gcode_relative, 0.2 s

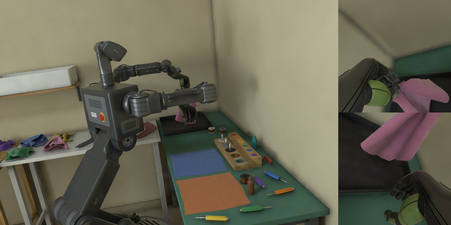R 495 -52 92, 1 -2 -100, 95 32 0, 30, tips 15 24 125, 21 69 125, 4 69 125, -12 70 121, -28 72 109. L 634 72 247, 8 -1 -100, -99 14 -8, 0, tips 17 -50 121, 23 -59 126, 3 -53 126, -13 -49 122, -27 -50 109. Base. Camera -694 -1220 663, 64 71 -29, 71 -69 -12

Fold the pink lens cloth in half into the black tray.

T1 G91 G1 X0.0 Y0.0 Z0.0 A0.0 B0.0 C0.0 S30.3
T2 G91 G1 X-10.3 Y11.1 Z-17.3 A0.0 B0.0 C0.4 S0.0
